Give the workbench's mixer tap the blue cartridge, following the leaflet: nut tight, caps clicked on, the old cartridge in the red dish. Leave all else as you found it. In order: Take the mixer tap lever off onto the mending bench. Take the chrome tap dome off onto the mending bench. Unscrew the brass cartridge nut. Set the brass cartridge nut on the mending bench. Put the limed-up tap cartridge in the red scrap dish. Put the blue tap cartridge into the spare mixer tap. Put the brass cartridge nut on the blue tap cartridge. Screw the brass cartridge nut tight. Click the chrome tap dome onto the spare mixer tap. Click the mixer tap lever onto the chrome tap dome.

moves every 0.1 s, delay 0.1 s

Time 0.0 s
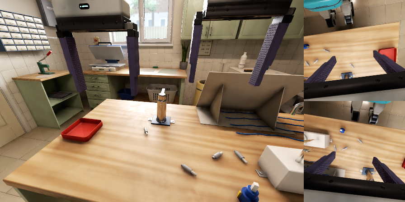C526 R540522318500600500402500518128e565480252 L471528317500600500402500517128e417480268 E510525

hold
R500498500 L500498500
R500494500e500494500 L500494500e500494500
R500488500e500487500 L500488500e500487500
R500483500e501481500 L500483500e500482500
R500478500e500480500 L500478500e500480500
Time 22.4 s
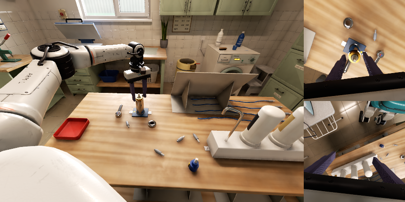C538 R603517261500600500418500557128e595481193 L479605387500600500411500455058e428532333 E535538

L500499500500551500500
L500500500500551500500
L500500500500539500500
L500500500500519500500
hold
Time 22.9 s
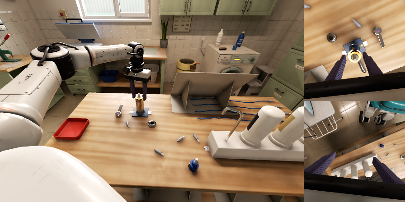C538 R603517261500600500418500557128e595481193 L479605387500600500406500535058e428532333 E535538

hold
L500500500500500500460
L500500500500500500460
L500500500500500500460
L500500500500500500460
L501500499500500500490
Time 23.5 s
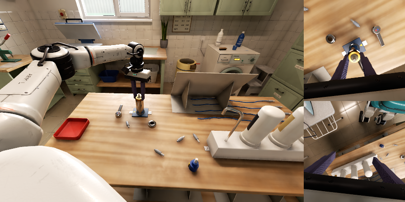C538 R603517261500600500418500557128e595481193 L479605388500600500407500536038e428533333 E535538

L501500499500500500490
L501500499500500500490
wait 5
L501500499500478500500
L501500499500456500500
L501500499500448500500
L501500499500447500500e502495500
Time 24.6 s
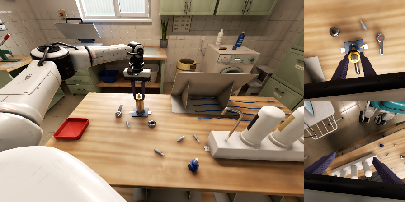C538 R603517261500600500418500557128e595481193 L479605387500600500400500496038e428533333 E535538

L501500499500447499500
L501500499500447499500
L501500499500447499500
L501500499500447499500
L501500499500447499500
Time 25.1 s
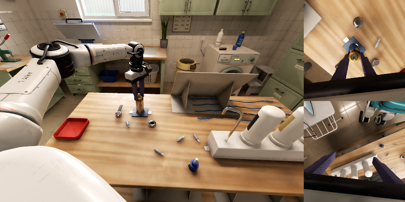C538 R603517261500600500418500557128e595481193 L479605387500600500448500414038e428531333 E535538

L501500499500447500500
L501500499500447500500e500496499
L501500499501447500500
L501500499501447500500
L501500499501447500500
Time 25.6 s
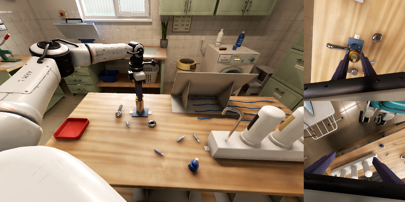C538 R603517261500600500418500557128e595481193 L479605387500600500543500410038e428530333 E535538

L501500499500447500500e500496499
L501500499500447500500
L501500499500447500500
L501501499500447500500
L501501499500447500500
